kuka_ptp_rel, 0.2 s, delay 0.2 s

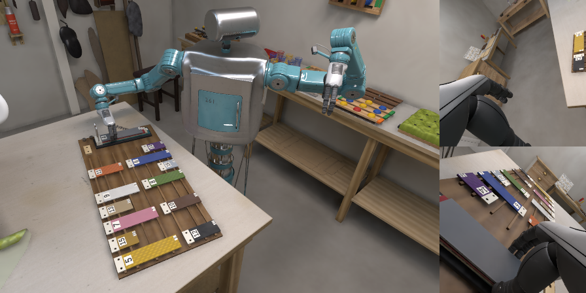R joints -35 33 58 101 88 -88 -77, 190 -529 45, 0 0 -100, 75 66 0, 52, tips 15 12 125, 22 79 126, 4 79 126. L joints -8 87 72 123 100 -108 32, 314 411 450, 0 0 -100, -100 0 0, 96, tips 15 12 123, 21 -106 124, 4 -106 125. Torso joints 320. Base. Camera 1329 229 937, -79 -14 -59, -22 97 5

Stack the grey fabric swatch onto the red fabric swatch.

R: PTP_REL {A1 0.06, A2 -0.02, A3 -0.11, A4 -0.13, A5 -0.06, A6 0.07, A7 -0.12}
R: GRIP(56.7)
R: SET_thumb({thumb_x -0.1, thumb_y -9.5, thumb_z 0.2})
R: SET_index({index_x 1.5, index_y 8.0, index_z 0.2})
R: SET_middle({middle_x 0.2, middle_y 5.0, middle_z 0.4})
